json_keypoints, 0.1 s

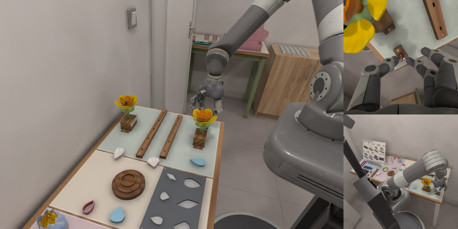R 459 -156 72, 0 0 -100, 97 -25 0, 18, tips 0 -17 176, 30 60 178, 0 25 178, -30 60 178. Camera 138 591 602, 48 -67 -57, -80 -60 5
{"arm": {"points": [459.7, -155.4, 191.9, 441.2, -150.9, 71.9, 477.8, -160.3, 71.9], "thumb": [0.0, -16.5, 176.1], "index": [30.3, 60.2, 178.2], "middle": [0.0, 24.6, 178.1], "ring": [-30.3, 60.2, 178.4]}}

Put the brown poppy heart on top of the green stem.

{"arm": {"points": [459.8, -155.5, 185.5, 441.1, -150.8, 65.6, 478.0, -160.2, 65.5], "thumb": [0.0, -16.7, 176.0], "index": [30.3, 59.7, 178.2], "middle": [0.0, 24.4, 178.2], "ring": [-30.3, 59.7, 178.4]}}
